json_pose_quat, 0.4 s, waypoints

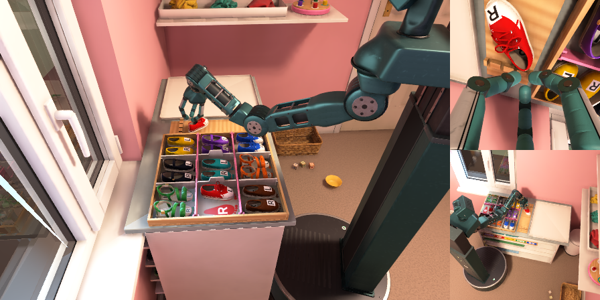R 674 -167 90, 27 1 -96, -6 100 0, 13, tips 0 -15 152, 13 7 152, -13 7 152. Base. Camera 280 766 758, 19 -74 -65, -97 -25 -1
{"arm": {"position": [0.674, -0.167, 0.090], "rotation": [0.139, -0.028, 0.990, 0.002], "gripper": 0.013, "thumb": [0.000, -0.015, 0.152], "index": [0.013, 0.007, 0.152], "middle": [-0.013, 0.007, 0.152]}, "base": [0.000, 0.000, 0.000]}

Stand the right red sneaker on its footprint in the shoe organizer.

{"arm": {"position": [0.662, -0.173, 0.084], "rotation": [0.031, -0.313, 0.949, 0.012], "gripper": 0.014, "thumb": [0.000, -0.016, 0.152], "index": [0.013, 0.008, 0.152], "middle": [-0.013, 0.008, 0.152]}}
